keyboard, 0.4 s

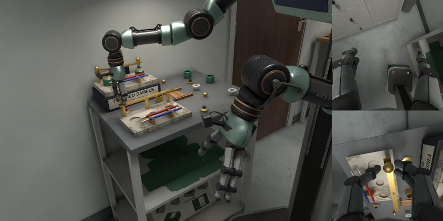R -205 430 942, 1 100 0, -43 0 90, 29, tips 0 -24 146, 12 23 146, -12 22 147. L 80 392 449, -41 91 -7, -16 0 99, 126, tips 0 75 145, 12 -74 147, -12 -74 147. Base. Camera 534, -3 46 89, 100 6 0

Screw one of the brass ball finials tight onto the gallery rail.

R> d1 w2 q47
